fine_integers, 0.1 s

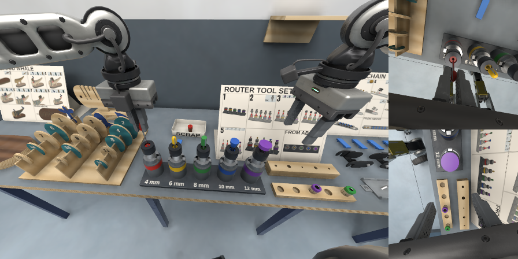R 308 -328 245, 0 0 -100, 99 -13 0, 62. L 420 68 233, 0 0 -100, -27 -96 0, 10. Base. Camera 122 -18 462, 73 -16 -66, -21 -98 0
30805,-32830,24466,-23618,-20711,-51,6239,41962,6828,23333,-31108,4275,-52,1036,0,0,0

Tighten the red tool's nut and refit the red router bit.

30817,-32830,24463,-23614,-20704,-34,6239,41961,6829,22233,-31113,4278,-65,0,-16,5,0
